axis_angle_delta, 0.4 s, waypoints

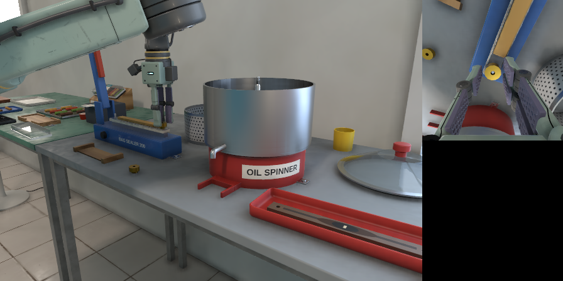R 698 50 863, 0 0 -100, 93 37 0, 32. Base. Camera 146 -601 1048, 73 63 -29, 65 -76 -2

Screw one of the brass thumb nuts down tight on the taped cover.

position: 0.1 -0.1 0.0; rotation: 0.00 0.00 1.00 54.0; gripper: 3.1
base: 0.0 0.0 0.0
